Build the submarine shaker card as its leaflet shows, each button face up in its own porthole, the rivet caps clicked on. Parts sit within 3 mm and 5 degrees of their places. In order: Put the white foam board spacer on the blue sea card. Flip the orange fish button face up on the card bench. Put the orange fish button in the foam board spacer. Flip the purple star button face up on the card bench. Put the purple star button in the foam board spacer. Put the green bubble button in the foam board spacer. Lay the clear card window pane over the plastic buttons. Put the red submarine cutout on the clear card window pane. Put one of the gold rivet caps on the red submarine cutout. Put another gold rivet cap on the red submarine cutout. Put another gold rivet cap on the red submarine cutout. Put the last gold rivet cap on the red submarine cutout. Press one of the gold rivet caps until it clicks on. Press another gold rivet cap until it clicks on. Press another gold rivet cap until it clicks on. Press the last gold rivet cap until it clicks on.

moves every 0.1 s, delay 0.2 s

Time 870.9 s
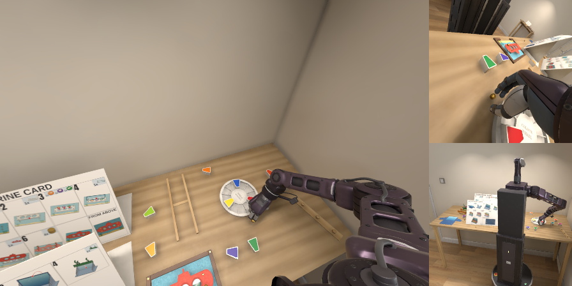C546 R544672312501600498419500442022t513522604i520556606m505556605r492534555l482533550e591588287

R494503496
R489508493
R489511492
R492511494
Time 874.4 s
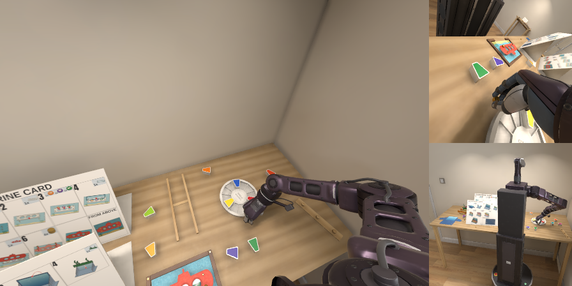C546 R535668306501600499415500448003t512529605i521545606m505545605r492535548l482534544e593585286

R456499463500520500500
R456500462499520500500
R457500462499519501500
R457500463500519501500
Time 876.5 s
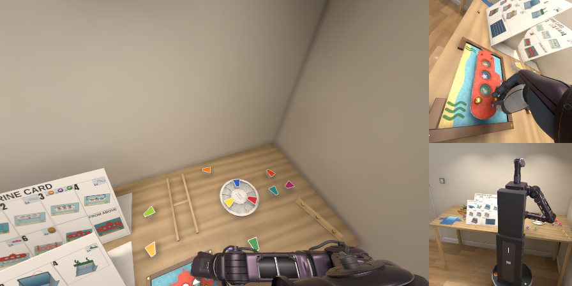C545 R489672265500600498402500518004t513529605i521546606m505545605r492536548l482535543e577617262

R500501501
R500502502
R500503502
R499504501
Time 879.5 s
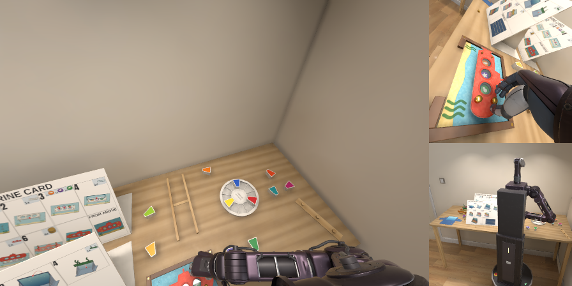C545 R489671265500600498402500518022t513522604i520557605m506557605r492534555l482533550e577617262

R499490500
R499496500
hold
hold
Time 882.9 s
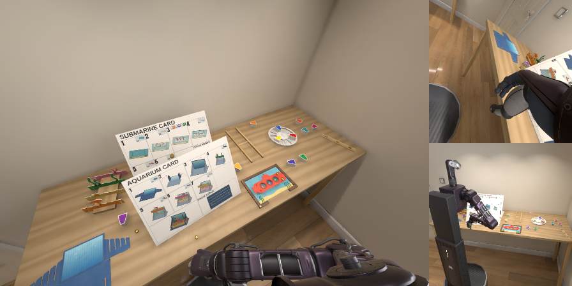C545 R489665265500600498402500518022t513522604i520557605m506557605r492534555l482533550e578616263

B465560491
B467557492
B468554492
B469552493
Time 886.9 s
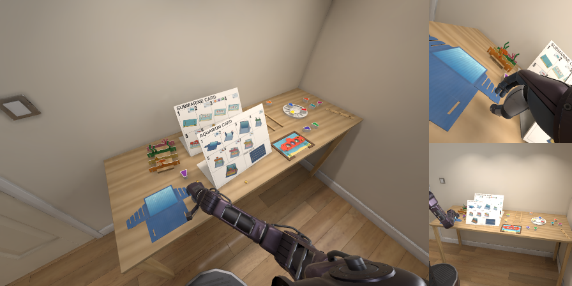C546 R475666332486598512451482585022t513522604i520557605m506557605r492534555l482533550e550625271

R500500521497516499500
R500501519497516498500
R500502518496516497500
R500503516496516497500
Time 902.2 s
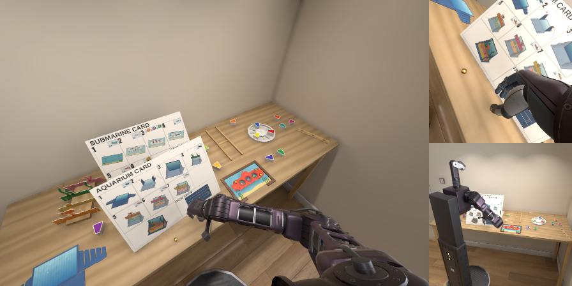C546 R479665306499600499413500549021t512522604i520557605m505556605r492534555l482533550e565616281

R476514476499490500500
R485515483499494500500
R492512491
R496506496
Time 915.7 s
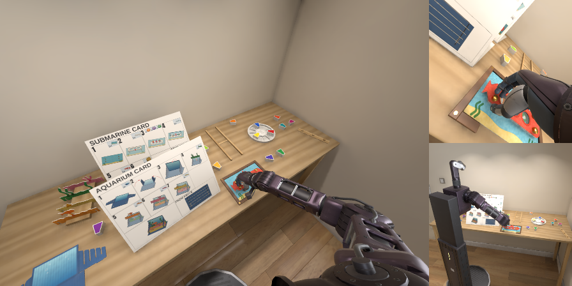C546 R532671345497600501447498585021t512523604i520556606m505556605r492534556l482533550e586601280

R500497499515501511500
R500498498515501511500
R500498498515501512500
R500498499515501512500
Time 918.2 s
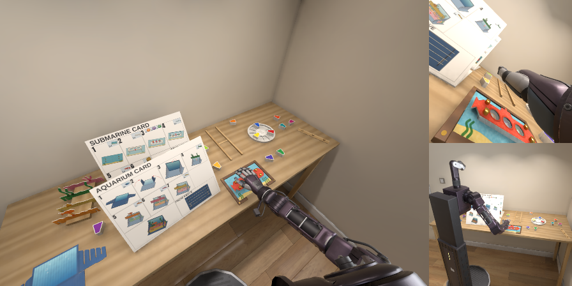C546 R531666346464582545461443572000t545575572i514586605m503583606r487592599l466588582e584613259

Ri501486497l508483470
Rt492491497i500496499m500499494l503498487
Rt497497498i500498499r500500495l501500495
R499503500r500500496l500500496
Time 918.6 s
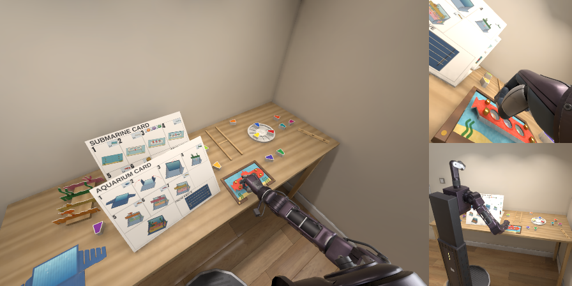C546 R531666346464582545461443572000t520540569i514542605m505537564r492534560l481532555e584613259

R500511500t499499499i500499500
R500516500
R499516500
R498513500
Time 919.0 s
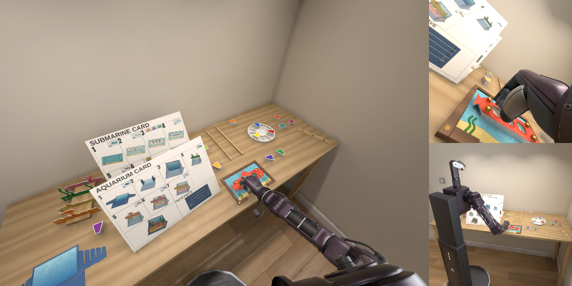C545 R532669346464582545461443572000t518538568i514541605m505537563r492534556l481533550e583614259

R499511500
R500509499
hold
R499508500
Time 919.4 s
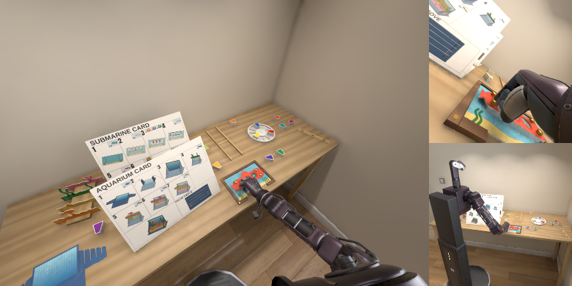C545 R531673347463581546461442572000t518538568i514542605m505537563r492533556l481532550e581616261

hold
Ri501496499
R499510501i501495498
R499515501i501494498
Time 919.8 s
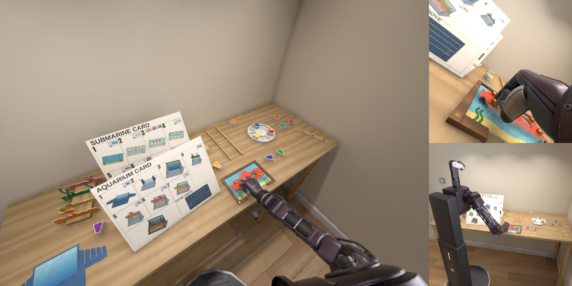C545 R531673347463581546461442571000t518538568i514544606m505537563r492533556l481532550e580616261

R499518501i501495498
R499517500i501492497
Ri502488496
Ri502488497
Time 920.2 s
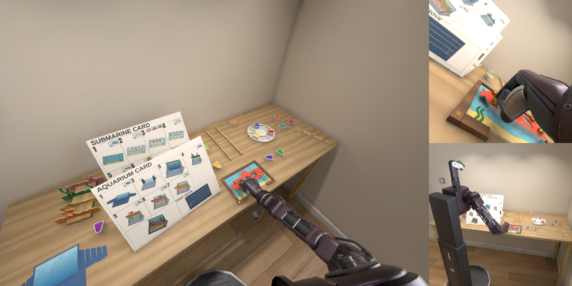C545 R532674348463580547462440571000t518538568i514546606m505537563r492533556l481532550e580616263

Ri502488496
R499513500i501487496
R499508499
R500503499i502487495
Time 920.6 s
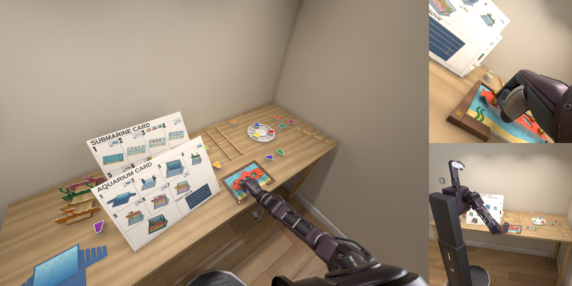C545 R531674348462580547462440570000t518538568i514545606m505537563r492533556l481532550e579616263

R500497499
R499492499i502488495
R499490499
R499490500i501495498
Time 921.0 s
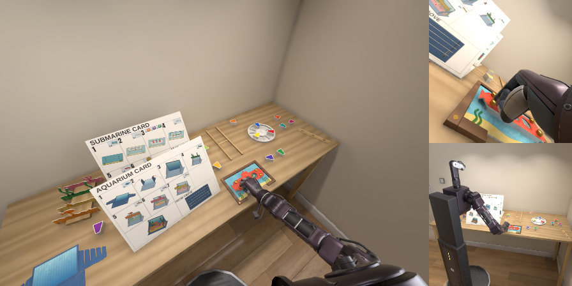C546 R532672346464581546461442572000t518538568i515539604m505537563r492533556l481532550e581615260

R499494500i499505502
R499497500i499507503
Ri499506503
hold
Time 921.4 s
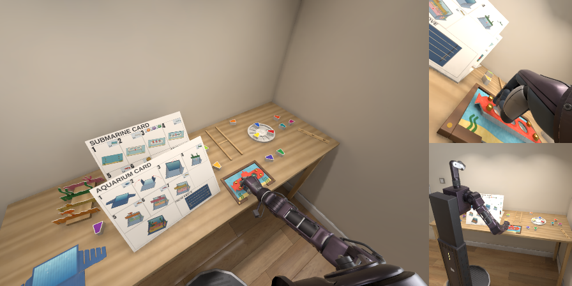C545 R531669346464582545461443572000t518537567i515535602m505537563r492533556l481532550e583614260

hold
R501506498
R502513497
R501515498
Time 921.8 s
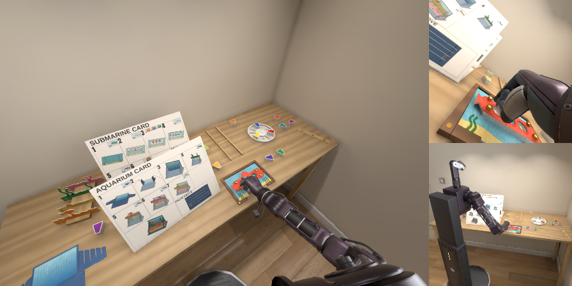C546 R531669346464582545461443572000t518537567i515539604m505537563r492533556l481532550e583614259

R499512499
R499509498i500501500
R499509499i500501500
Ri499500500
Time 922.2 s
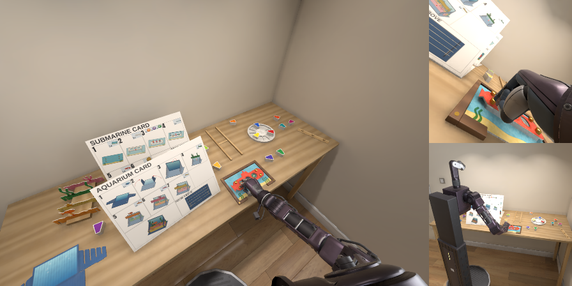C545 R532673346463581546461442571000t518537567i515541605m505537563r492533556l481532550e581615261

Ri500499500
hold
R499502500
R499496500i500497499
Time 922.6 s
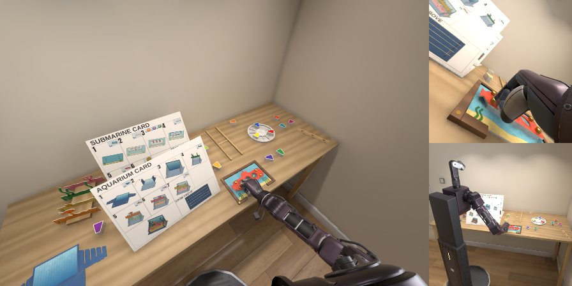C545 R532673346463581546461442571000t518537568i514543605m505537563r492533556l481532550e581615261

R499491501i500496499
R499489501
R498491500i500499500
Ri500501500
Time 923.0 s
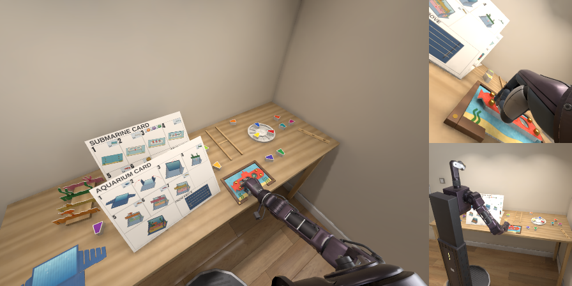C546 R532671345464582545461443572000t518537568i514540604m505537563r492533556l481532550e582615259

R499499500
hold
Ri500499500
hold
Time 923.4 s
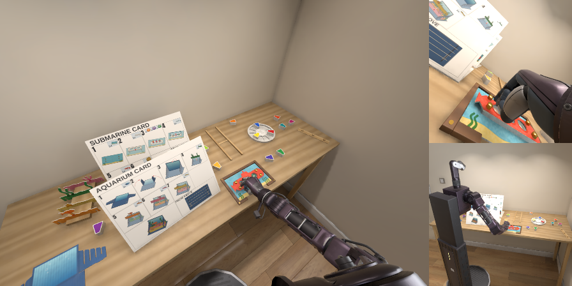C546 R532669346464582545461443572000t518537568i515540604m505537563r492533556l481532550e583614259

Ri500499500
Ri500501500
hold
R499506501
R498512502
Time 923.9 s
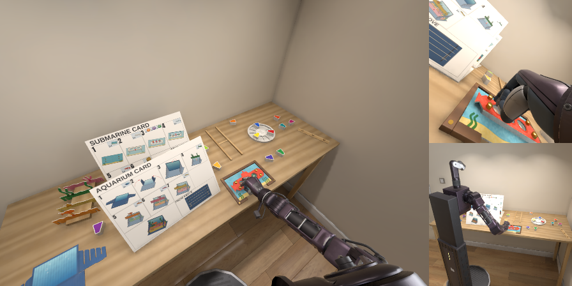C546 R532669346464582545461443572000t518537567i515539604m505537563r492533556l481532550e583614259

R498514502
R499512500
R500510499
hold
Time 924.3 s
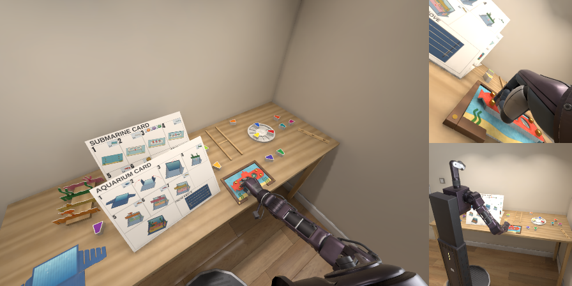C546 R532673346464581545461442572000t518537567i515539604m505537563r492533556l481532550e581615260

Ri499502501
hold
Ri500501500
R499512501i500499500
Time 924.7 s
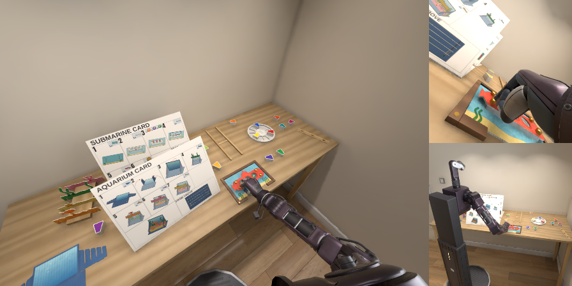C545 R532673347463581546461442571000t518537567i514541605m505537563r492533556l481532550e581615262

R499517501i500498499
R498518500
Ri500497499
Ri501493498
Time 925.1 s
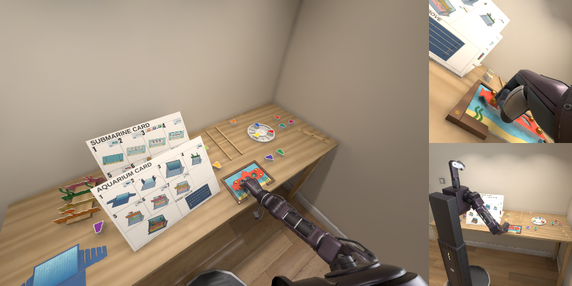C545 R532674348463580547461441571000t518537567i514544606m505537563r492533556l481532550e580616262

Ri501491498
Ri502486496
R499509497i502485496
R500516496
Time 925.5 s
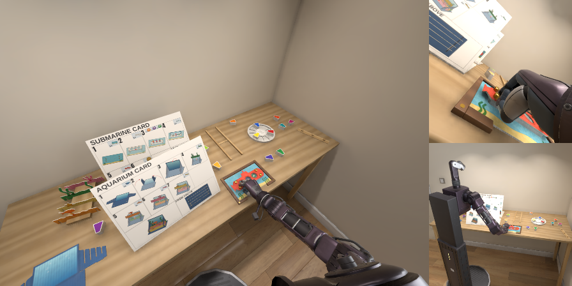C545 R532677347463581546461442572000t518538567i513550607m505537563r492533556l481532550e579617262

R500517496i502486496
Ri503483495
Ri503481494
Ri503480493
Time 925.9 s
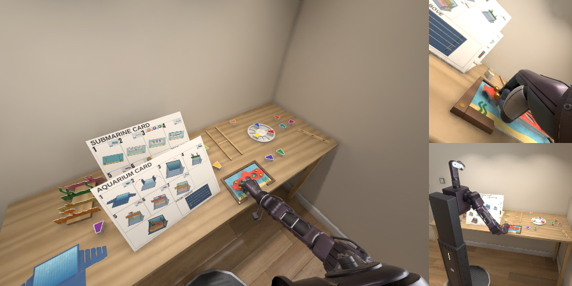C545 R532677348463580547462440571000t518538567i513551607m505537563r492533556l481532550e578617264

Ri504478493
R499510500i504476492
R498503504i505475491
R498496504i504476491
R499489501
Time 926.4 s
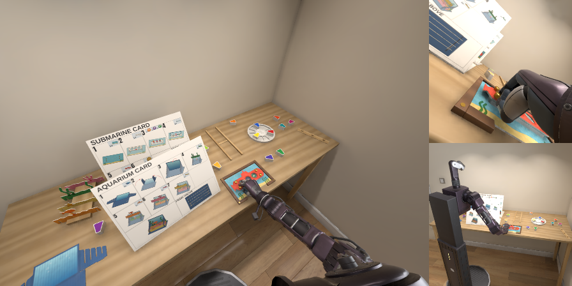C545 R532677348463580547462440571000t518538567i513550607m505537563r492533556l481532550e578617264

R500484498i503483492
R499482496i503486492
R498486496i502490495
Rt500501500i500501500
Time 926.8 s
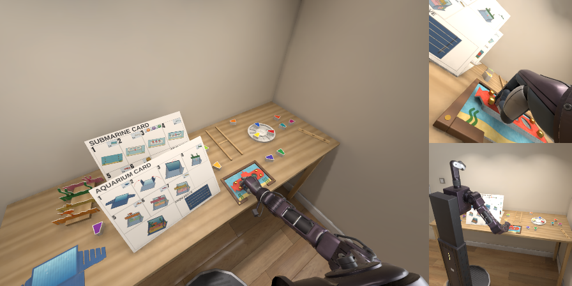C546 R532673348464582545461443572000t518537567i516534602m505537563r492533556l481532550e581615261

Ri499505502
Ri499505502
Ri499507503
Ri499506503
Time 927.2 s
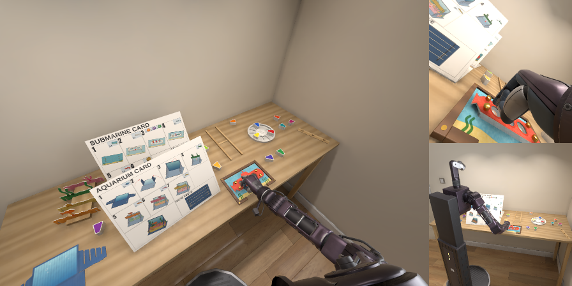C546 R532669348464582545461443572000t518537568i516532601m505537563r492533556l481532550e583614261

hold
hold
R499499500496501498500
R498498500492502495500
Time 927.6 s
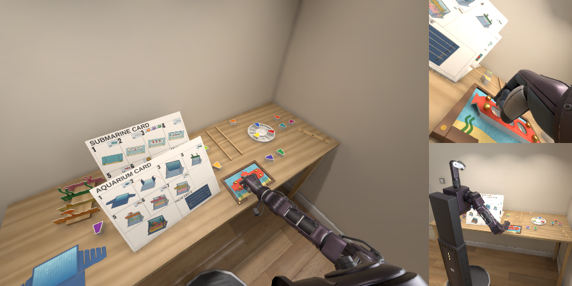C546 R532669348464582545461443572000t518537568i515540605m505537563r492533556l481532550e583614261

R497498500489503492500
R497498499487504490500
R496497499486505490500
R497497500486504490500
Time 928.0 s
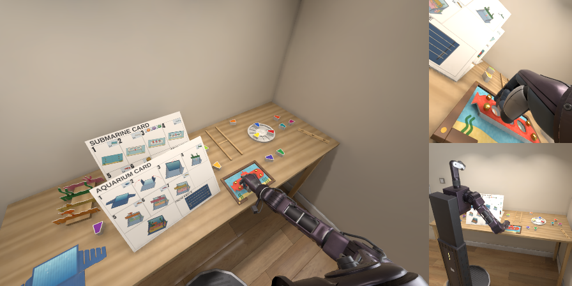C546 R531669348470588538460452578000t518537568i515540605m505537563r492533556l481532550e584612262

R497497500485504490500
R497498500485504490500
R497498500486504490500
R497498500487503491500
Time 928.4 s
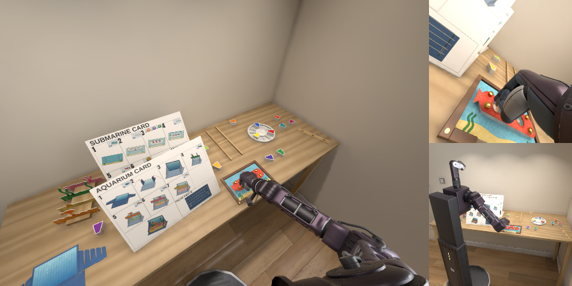C546 R531668347485597520460475588000t518537568i515540605m505537563r492533556l481532550e585609268

R497498499490503493500
R498499499493502495500
hold
hold
